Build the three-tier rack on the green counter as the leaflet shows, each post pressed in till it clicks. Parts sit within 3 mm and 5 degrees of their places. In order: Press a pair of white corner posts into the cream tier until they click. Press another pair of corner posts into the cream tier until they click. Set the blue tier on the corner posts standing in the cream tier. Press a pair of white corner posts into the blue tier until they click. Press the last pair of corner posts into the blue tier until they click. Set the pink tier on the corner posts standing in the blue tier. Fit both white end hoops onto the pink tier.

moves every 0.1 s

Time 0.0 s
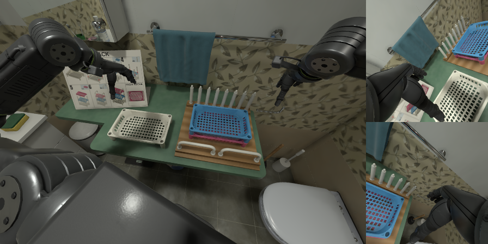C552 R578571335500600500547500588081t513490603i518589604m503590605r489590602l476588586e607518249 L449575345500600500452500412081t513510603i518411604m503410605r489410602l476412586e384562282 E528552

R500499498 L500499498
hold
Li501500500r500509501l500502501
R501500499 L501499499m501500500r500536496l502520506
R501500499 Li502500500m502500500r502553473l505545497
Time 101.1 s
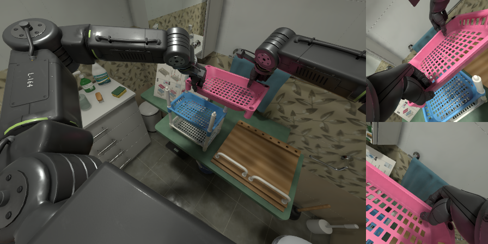C552 R565583364491599506562501578000t512531604i519544605m505542605r492536547l482535543e591537272 L512583357501600500438501422003t513472604i519459604m506453605r491464547l482465543e424535327 E528552

R447502526 L447502526
R448501526502499500500 L448501526
R453501523 L453501523
R462501518 L462501518
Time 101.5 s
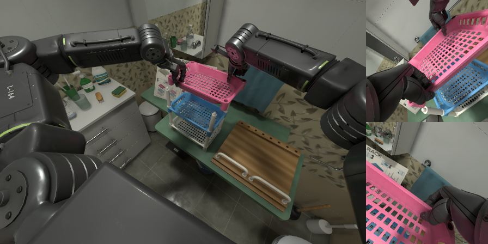C552 R548583373491599506562501579000t512531604i519544605m505542605r492536547l482535543e573539281 L495584366501600500438501421003t513472604i519459604m506453605r491464547l482465543e411540320 E528552

R474501511 L474500512
L487500505
hold
Rm499493496r499501500
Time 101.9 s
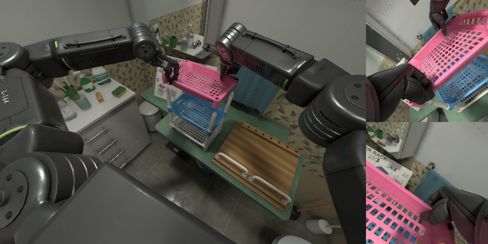C552 R543583375491599507562500579000t512531604i519544605m505542605r492536547l482535543e566541284 L490584369500600501438501421003t513472604i519459604m506453605r491464547l482465543e407542317 E528552

R501500498 L501499499
hold
R500504499501500500500 L500503499
R502511500502500500500 L503511499501499501500
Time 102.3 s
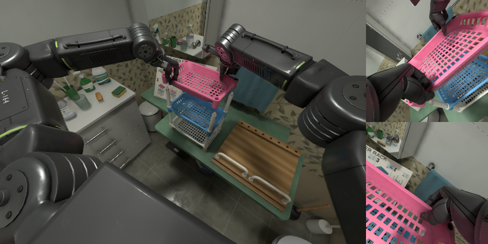C552 R543584376491599508561500579000t512531604i519544605m504542605r491536547l482535543e565541284 L490585369500600501438501421003t513472604i519459604m506453605r491464547l482465543e407542317 E528552

R504518500503500500500 L505518500502499501500
R505521500503499501500 L505521500503499501500
R504521500e504518500 L504520499
R502519499e502520500 L502518498
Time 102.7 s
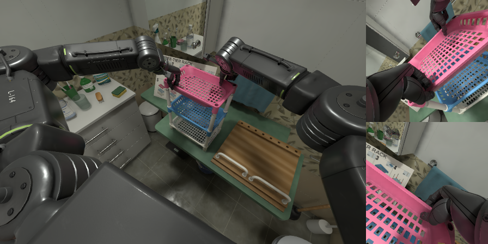C552 R544592377490599510561498579000t512531604i519544605m504542605r491536547l482535543e567545284 L491592369500600503439502421003t513472604i519459604m506453605r491464547l482465543e408544318 E528552

R501514498501500500500e499516502 L501514498
Re498509502 L500508498
R500502498
hold
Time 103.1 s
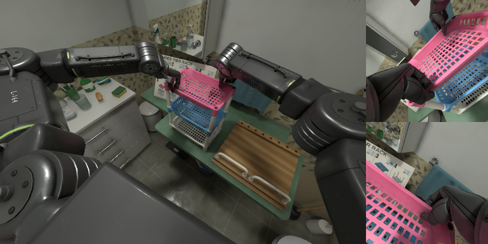C552 R544595377490599510561498579000t512531604i519544605m504542604r491536547l482535543e568549284 L491595369500600504439503421003t513472604i519459604m506453605r491464547l482465543e408545319 E528552

Lm498511494
hold
Rt501507498i500496499m500496498 Lt502494498i500501499m500506497
Rt499500500i500499500m500499500 Lt501500500i500499500m501501500
R500501498t500499500i500501500m500501500 Lt501501500m501499500
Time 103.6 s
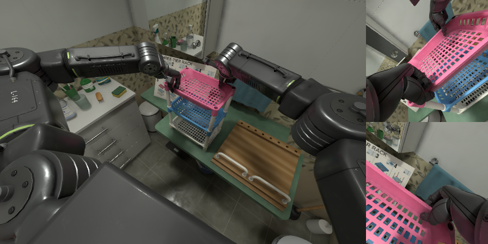C552 R544595377490599510561498579001t512530604i520545606m504542605r491536547l482535543e568549284 L491595369500600504439503421004t513473604i519458604m505453605r491464547l482465543e408545319 E528552

Rt500499500m500502500 Lt500501500i500498500m501498500
Rt500498500i499502500m500503500 Lt500502500i500497500m501498500
Rt500498500i500503500m500503500 Lt500502500i500497500m501497500
Rt501492500i500511500m500511501r500498502l500498502 Lt500508500i500487501m500490500r500501503l500500502
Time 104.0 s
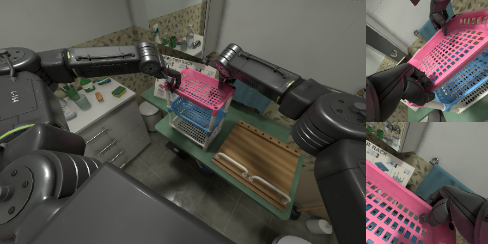C552 R544595377490599510561498579006t512527604i519547606m504545605r491536547l482535543e568549284 L491595369499600503439502421009t512475604i519455604m506450605r491464547l482465543e408545318 E528552

Rt501487500i500515500m500516501r500499502l500499502 Lt500511500i501483501m499487500l500501503
Rt501489500i500513500m501514500r500499505l501498505 Lt500508500r500502504l500502505
Rt500495500r500499505l500500503 Lt500503500r500501504
Rr500500502l500500502 Li500497500r500500503l500500502
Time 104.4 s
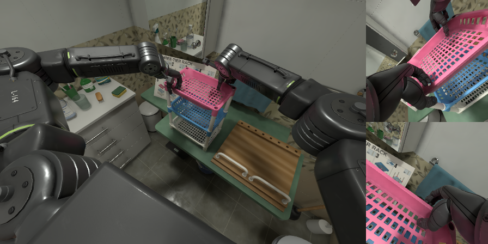C552 R544595377490599511561498579033t513516605i520562606m505561605r491534552l482533547e568549284 L491595369499600503439502421033t512484604i520439605m505438605r491466552l481467548e408545319 E528552

R501499498r500500502l500500501 Lr500499503l501500501
Rm500501500l501500501 Lr500500502l501500501
Rr500499503l501500501 Ll501500501
Rr500500502l500500501 Ll500500501
Rr500500501l500500501 Lr500500501l500500501
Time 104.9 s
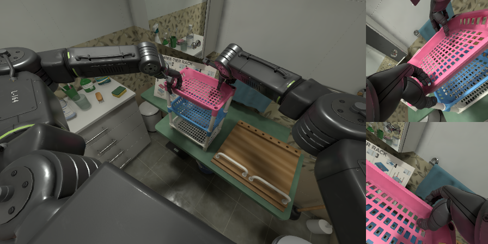C552 R544595377490599511561498579034t512516605i520562606m505563605r491534555l482533549e568549284 L491595369499600503439502421034t512484604i520438605m505437605r491466555l482467549e408545319 E528552

R500493498 L500493499
R500483498 L500483499
R503471494 L503471496e504488501
R507461486 L509461491
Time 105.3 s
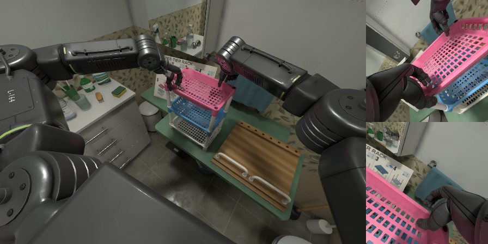C552 R544589376490599511561498579034t512516605i520562606m505563605r491534555l482533549e568547283 L492589369499600503439502421034t512484604i520438605m505437605r491466555l482467550e408544318 E528552

R515463473e531475488 L518463483
R524474458499500499500e545469479 L529475475
R531488448e551463470 L536489470
R535496442498501499500e549461464 L540496467
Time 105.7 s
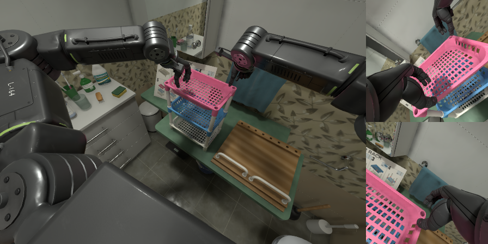C552 R552580363491599511561497579034t512516605i520562606m505563605r491534555l482533549e583536277 L501581361499600504439502421034t512484604i520438605m505437605r491466555l482467550e413538321 E528552

R535498441497501499500e543461460 L540497467
R534498440e539466458 L539497467499500500500
R534498440497500499500e538476457 L538498467
R534498440497500499500e535479454 L539498466
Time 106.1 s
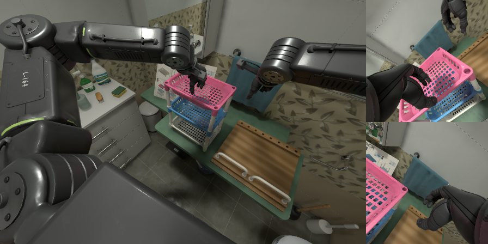C552 R564580343493599510561497579034t512516605i520562606m505563605r491534555l482533549e598524262 L515580350499600503439501421034t512484604i520438605m505437605r491466555l482467550e424533326 E528552

R534498441e532481452 L540498466
R534498441497501499500e530486450 L540498466
R534499441e530493448 L540497466500501499500e544484508
R534499441497501499500 L539498466e546479503
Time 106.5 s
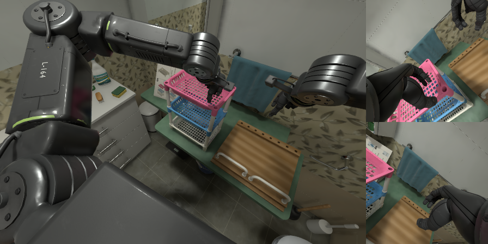C552 R576579322494599508562498579034t512516605i520562606m505563605r491534555l482533549e609519244 L529580339499600503439502421034t512484604i520438605m505437605r491466555l482467550e438528330 E528552

R533498441 L539498467499501499500e549474498
R533499441497500499500 L539498467e549472494
R533504442 L538503468e550481494
R531514445497500498500 L536513469e551493496
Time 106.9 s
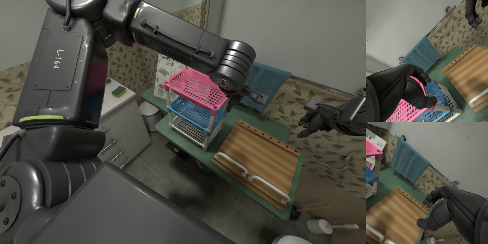C552 R587580303495600506562498579034t512516605i520562606m505563605r491534555l482533549e618522223 L543580328499600502439501421034t512484604i520438605m505437605r491466555l482467550e455519329 E528552

R526529453 L531528473
R519543464497500498500 L523543479
R513555474 L515555486
R508561482498501498500 L510561491499501499500e529534507
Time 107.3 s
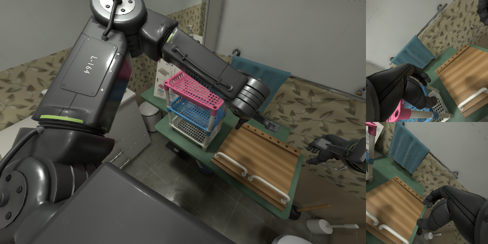C552 R595595291497600504562499579034t512516605i520562606m505563605r491534555l482533549e623533210 L551596321499600502438501421034t512484604i520438605m505437605r491466555l482467550e470524331 E528552

R505563486 L507563493e526536506
R504563488498500499500e506536503 L506564493e525539504
R504563488498500499500e505542501 L505564493e525543502
R506564487e503542502 L506564493e520550502
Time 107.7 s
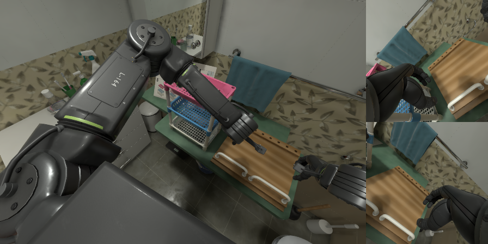C552 R597618286498600501562500578034t512516605i520562606m505563605r491534555l482533549e625545210 L554618318499600501438500422034t512484604i520438605m505437605r491466555l482467550e479537332 E528552

R506563487499501498500 L506563493
R505561488e500534504 L505561493499500499500e511557498
R503553490e498533503 L504554494e506554497
R502542492500500499500e498528500 L502543496
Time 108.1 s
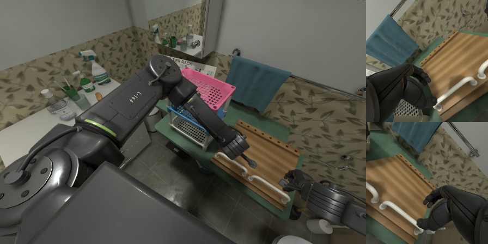C552 R599639282500600500563500578034t512516605i520562606m505563605r491534555l482533549e625557211 L556639316500600500438500422034t512484604i520438605m505437605r491466555l482467550e484556331 E528552

R501527494 L501528497
R500514496 L500515498
hold
hold
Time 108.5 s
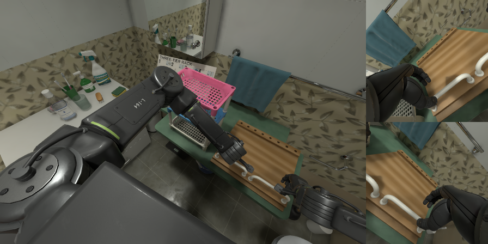C552 R600644281500600501562500578034t512516605i520562606m505563605r491534555l482533549e625562211 L557645316500600500438500422034t512484604i520438605m505437605r491466555l482467550e485563330 E528552

L498499501
hold
R499503500t500501500i500498500l501499501 L498503501t500499500i500501500m500501500e498506500
R500511500t501506499i500496499m500498499l501499500 L498510500t500495499m500503499e495517499
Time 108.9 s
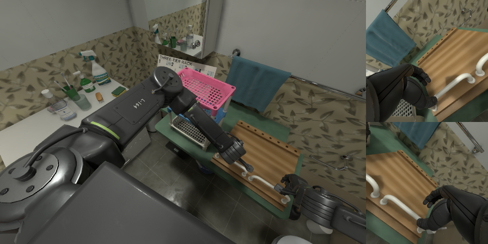C552 R600645281500600501562500578033t513517605i520561606m505563605r491534555l482533550e625562211 L557645316500600500438500422033t513483604i520438605m505438605r491466555l482467550e485563330 E528552

R500519500t500502500i500497500m500498500l500500501 L498518501t500498500m500502500e495524497
R500525500t500503500i500498500m500499500 L498524501t500498500m500501500e496528495
R499526500t500507499i500496499m500497500r500500499l500500499 L499526500t501494499i500503500m500503499r500500499l500500499e495529494
R498523500t499500500i500499500m501500500r501500500l501500500 L498524499t500501500i500500501m500501500r500501500l501500500e495527494
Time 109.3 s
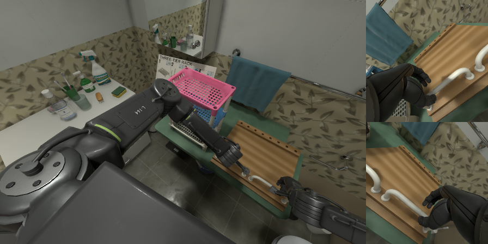C552 R600654282500600500562500578023t513523604i520557605m505560605r491534555l482533550e624566214 L557654316500600500438500422025t513478604i520440605m505441605r491466555l482467550e483572329 E528552

R499516500t500498500i500501500m500499500 L498517499t500496500i500502500m500503500e497519495
Rr500500501 Lt500502501i500501500m500500501r500500501l500500501e498511497
R499502499
Lm500499500
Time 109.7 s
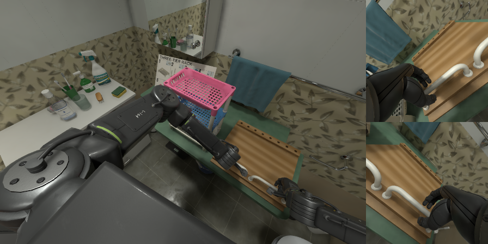C552 R600657282500600500562500578027t513519604i520559605m505560605r492534556l483533550e624568216 L557657316500600500438500422026t513480604i520441605m505441605r491466556l482467550e482577328 E528552

hold
hold
Rt500505500i500495500m500496500 Lt500495500i500505500m500505500
hold
Ri500495500m500496500 Lt500495500i500505500m500505500
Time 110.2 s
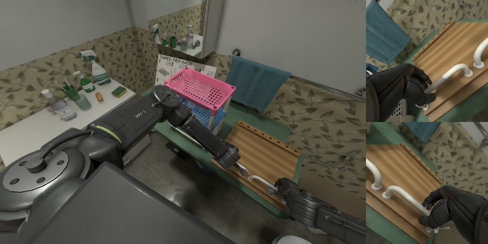C552 R600657282500600500562500578019t513523604i520554605m505556605r492534556l483533550e624568216 L557657316500600500438500422018t513476605i520445605m505445605r491466556l482467550e482577328 E528552

Rt500503500i500495500m500496500 Lt500496500i500505500m500505500
Rt500503500i500495500m500496500 Lt500496500i500505500m500505500
Rt500503500i500495500m500496500 Lt500495500i500505500m500505500
Rt500503500i500495500m500496500 Lt500495500i500505500m500505500
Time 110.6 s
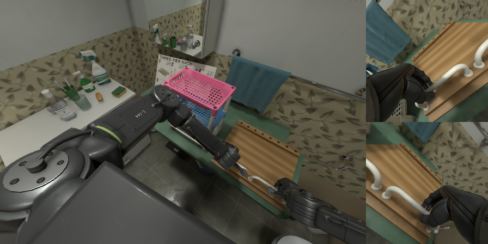C552 R600657282500600500562500578012t513526604i520549606m505551605r492534556l483533550e624568216 L557657316500600500438500422010t513473605i520450606m505450606r491466556l482467550e482577328 E528552

Rt500504500m500496500 Lt500498499i500501499m500501499
Rt500499500i500500499m500496500 Lt500494498i499503499m500503498r500500499l501500499
Ri500500499m500496500 L499500500t501489496i499504498m500504497r500500497l501500498
Rt500505499i500496499m500500499 Lt501487495i499506498m499506497
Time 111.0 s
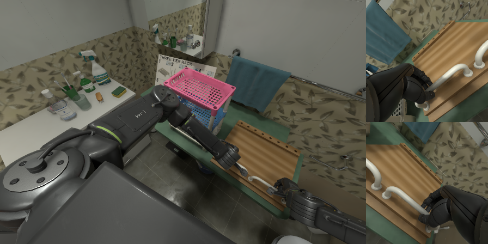C552 R600657282500600500562500578011t513525605i520548605m505548605r492534556l483533550e624568216 L557657316500600500438500422008t513472604i520451605m506451605r491466554l482467549e482577328 E528552

Rt501511497i499494499m500499499r500500498l500500499 Lt501488496l501500498
Rt501515496i499493498m500497498l500500498 Lt501488496r500500498l501500498
Ri498492497m500495498r500500497 Lm500506498r500500498
R499494500l501500498 L498494500r500500498l500500498
